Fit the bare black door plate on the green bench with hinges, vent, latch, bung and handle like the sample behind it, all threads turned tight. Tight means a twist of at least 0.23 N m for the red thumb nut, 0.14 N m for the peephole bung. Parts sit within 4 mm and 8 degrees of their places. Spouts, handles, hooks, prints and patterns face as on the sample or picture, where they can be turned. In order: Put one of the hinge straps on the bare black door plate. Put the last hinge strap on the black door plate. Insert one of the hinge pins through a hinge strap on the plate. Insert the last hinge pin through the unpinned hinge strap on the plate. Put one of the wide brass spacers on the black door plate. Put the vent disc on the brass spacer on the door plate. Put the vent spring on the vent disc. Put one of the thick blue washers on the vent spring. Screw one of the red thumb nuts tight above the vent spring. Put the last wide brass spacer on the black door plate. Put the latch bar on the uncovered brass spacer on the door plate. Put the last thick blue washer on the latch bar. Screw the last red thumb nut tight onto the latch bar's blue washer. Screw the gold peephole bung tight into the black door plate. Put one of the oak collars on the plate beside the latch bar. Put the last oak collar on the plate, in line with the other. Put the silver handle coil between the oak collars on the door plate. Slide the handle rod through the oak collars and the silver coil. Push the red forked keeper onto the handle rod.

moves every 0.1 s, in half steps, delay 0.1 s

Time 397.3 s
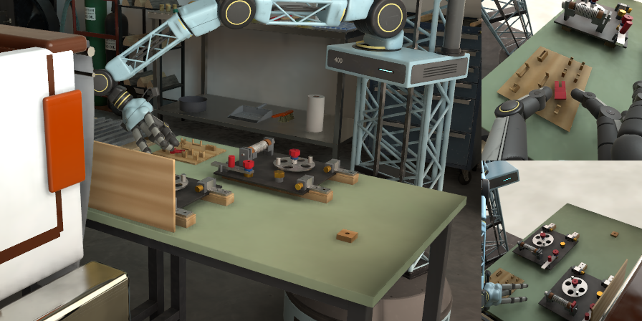C519 R450665762575564484483495402034t500470676i530624657m500528678r470624657e496560784

R500512500
hold
Rt500502500m500498500
Rt500506500m500495500
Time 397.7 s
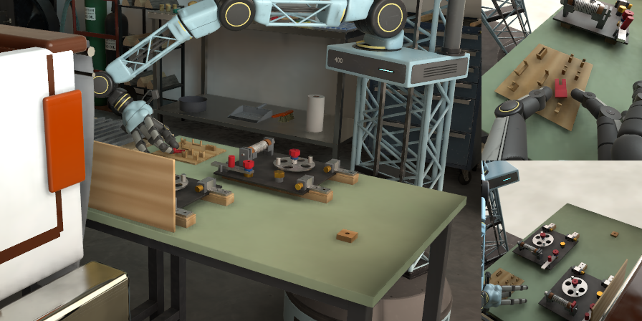C519 R449666762575564484483496402034t500470676i530624657m500527678r470624657e496561784

hold
Rm500495500
Rt500506499m500495500
Rt500507499m500495500
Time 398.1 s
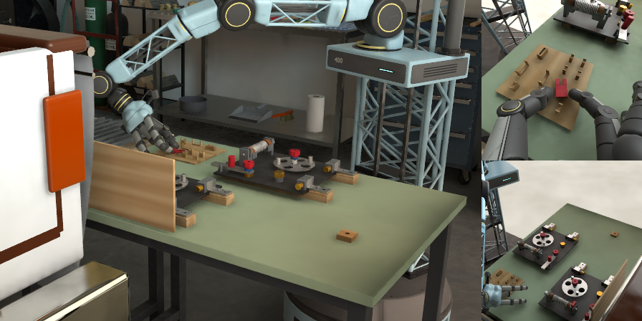C519 R449666762575564484483496402026t500472677i530624657m500522678r470624657e496561784

Rm500495500
Rt500506499m500495500
R500506498498500500500t500501500m500499500
Rt500505498i500498502m500493497r500498502
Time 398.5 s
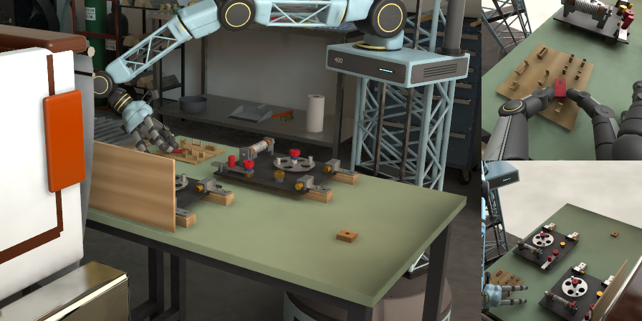C519 R449666762575564484483496402020t500475676i530624657m500518679r470624657e496562784

R502506498t500510497i500495504m500487495r500495504
Rt500513496i500493506m500483493r500493506
Rt500513496i500492506r500492506
Ri500492506r500492506
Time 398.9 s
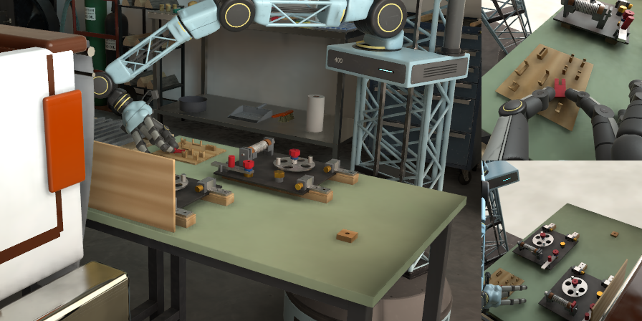C519 R449666762575564484483496402017t500476676i530618662m500516677r470618662e496562784

Ri500492506r500492506
Ri500492505r500492505
Ri500492505r500492505
Ri500492505r500492505
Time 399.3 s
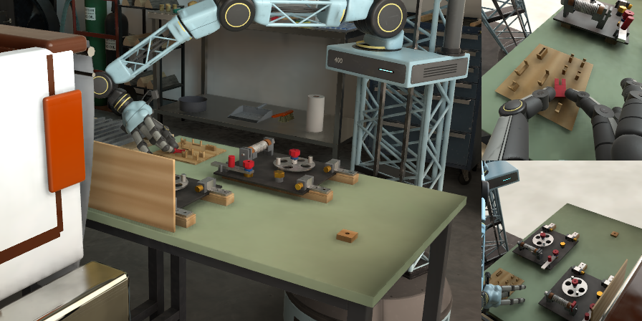C519 R449666762575564484483495402016t500476676i530608669m500516677r470610668e496562784

R502502498i500492505r500492505
R502496498i500492504r500492505
R502482500500498502500i500491504r500492505
R504466500502496504500r500492505e510460482
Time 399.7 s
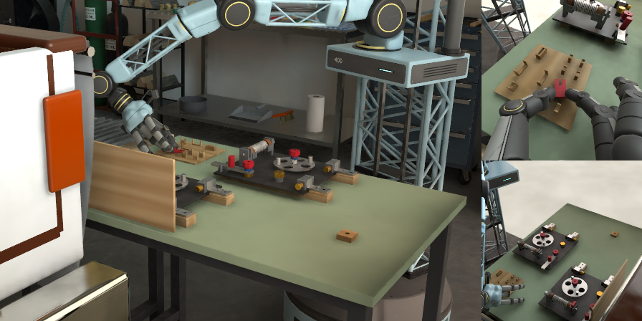C519 R450665762575564484483495402016t500477676i530598674m500516677r470604672e496559784

R508452494502492510500i500496502r500492504e519436464
R512448488502486516500t500508497m500489496e529414459
R520448484503482522500t500507498m500491497e541394453
R528452481503478528500t500508497m500489496r500497501e553386443
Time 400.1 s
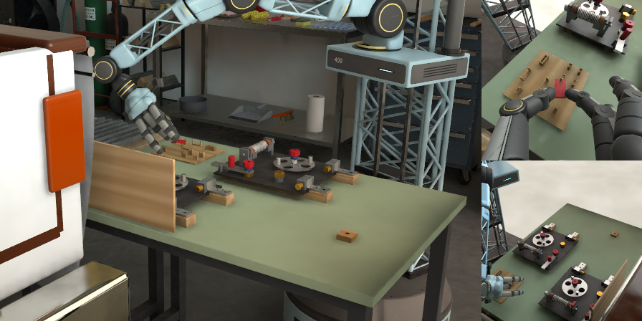C519 R452655760568572491492495400016t500477676i530595676m500517678r470596676e502541775

R533456477501476530500t500509497m500487495e563386441
R537460475499476530500t500510497m500485494e569392448
R539466475499476530500t500511496m500483493
R543470473497476530500
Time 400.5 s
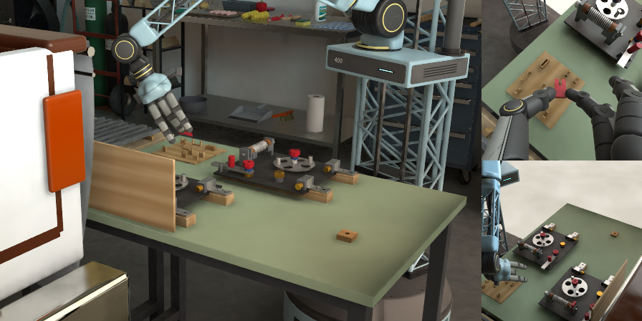C519 R459647755551586501511494401016t500477676i530594676m500517678r470594676e517517764

R545472471495478528500t500512496
R545476471493478528500m500483493
R545480471493476528500
R547482469493476528500e576424486
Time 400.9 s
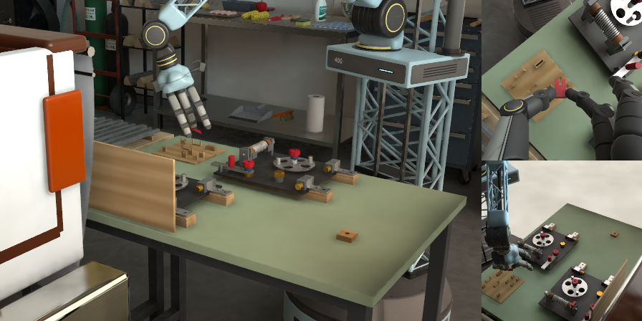C519 R468642749531595503529494405015t500478676i530594676m500517678r470594676e533498760

R549484469489478528500e572428494
R549486471487478528500t500509497m500484493
R547488473487478528500m500483493
R547490473487478526500
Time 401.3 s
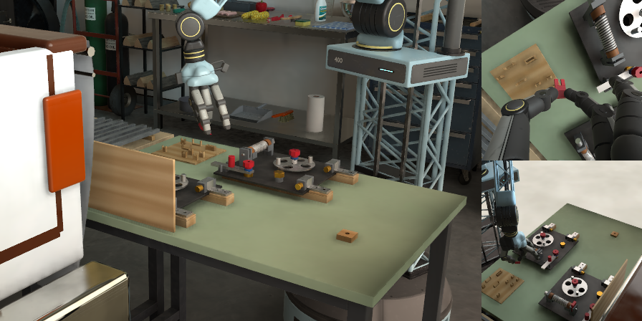C519 R478639743510600498546494412010t500482675i530594676m500514678r470594676e547483761

R549492471485478524500
R547494471483478524500
R547496473481478524500
R547496473481478522500
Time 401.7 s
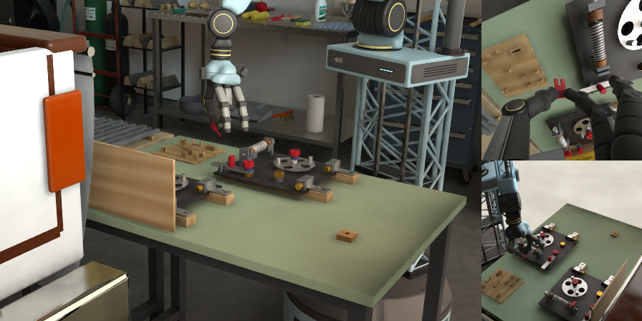C519 R489638736493599486562494421009t500482674i530594676m500514678r470594676e554473770

R537496479484482518500e497476556
R526498485488486512500
R522502487490488508500
R520502488490490508500t500505499m500486494
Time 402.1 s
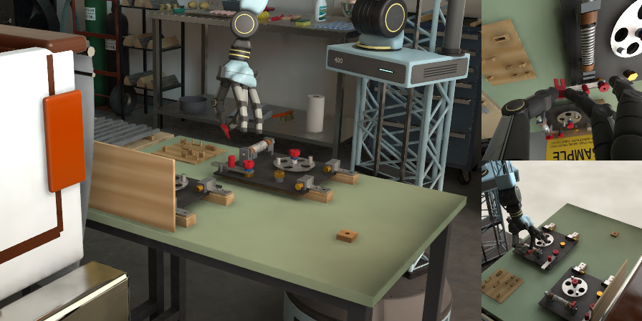C519 R495637731485596476571494430009t500482674i530594676m500514678r470594676e552469781

R520500490490490508500t500502500i500499501m500491496
R520500490490490508500t500501500i500501500m500492496r500501500
R518502490490490508500t500503499m500490495
R516502490490492506500t500505498m500489495
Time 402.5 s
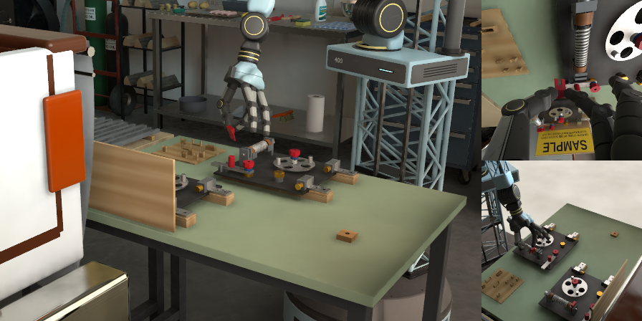C519 R499638729480593468576494436011t500480675i530595676m500514678r470595676e545470794

R518502488490492506500t500507497m500487494
R522504489488488508500t500505499i500499500m500490496r500499500
R524506487486486508500e438534579
R524506485484486510500t500505499m500488495e440540573
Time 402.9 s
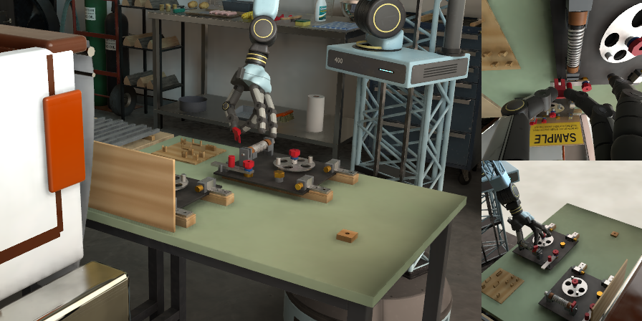C519 R504638726478589459581493442010t500480675i530594676m500514678r470594676e534474808

R524508485484488510500t500507498m500486494e445542563
R522508487484488508500t500508497m500485493e453542553
R516506490488490504500t500510496m500483492e465534539
R510504496494496502500e479520524
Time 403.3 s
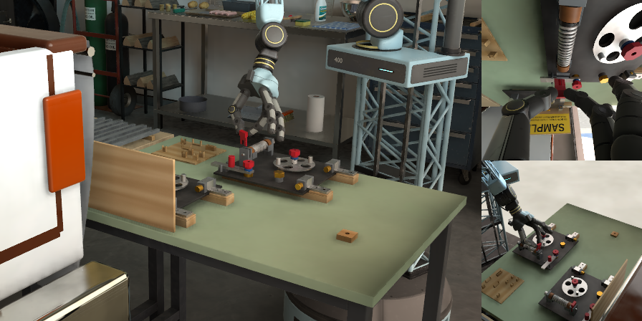C519 R508639723477583448586493450010t500481675i530594676m500514678r470594676e525482818

Rt500508497m500484493e490510512
Rt500504499m500489496
Rt500503499i500501500m500491496r500501500
R500500498i500502499r500502499
